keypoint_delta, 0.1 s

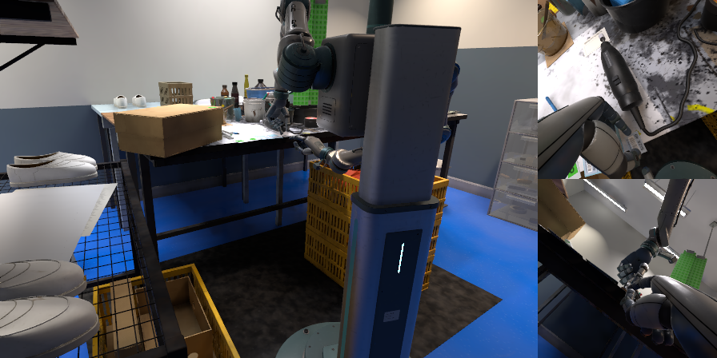R 125 337 1366, -55 49 68, -31 -87 38, 0, tips 33 78 94, 29 110 116, 5 29 74, -8 26 69, -19 29 64. L 68 260 1425, 32 87 -37, 61 -49 -62, 9, tips 15 -28 122, 15 -67 122, 6 -37 87, -9 -31 78, -18 -32 70. Camera 1083, 0 32 95, 100 -1 0

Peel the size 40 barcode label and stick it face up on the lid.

R508498485497491505498490504t500500500m500500500r500500499l501500500 L499497502503498497497502502t500500500i499496500m500501500r500501500l500500501
